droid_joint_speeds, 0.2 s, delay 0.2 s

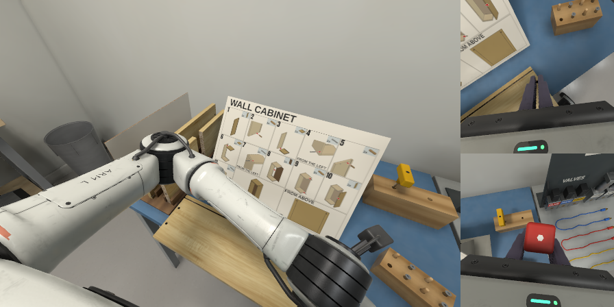R joints 113 74 -88 113 -103 98 -114, 480 -422 275, 44 -25 -86, -50 -87 0, 42. L joints 73 1 -92 119 -131 92 -101, 316 -113 52, 34 -25 -91, -59 -80 0, 6. Torso joints 395. Base. Camera 149 27 502, 70 24 -68, 33 -94 0

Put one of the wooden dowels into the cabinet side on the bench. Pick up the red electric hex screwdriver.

[0.00, 0.00, 0.00, 0.00, 0.00, 0.00, 0.00, 0.75, -0.03, 0.01, -0.07, -0.03, -0.06, -0.06, 0.00, 1.00, 0.000, 0.000, 0.000, 0.00]
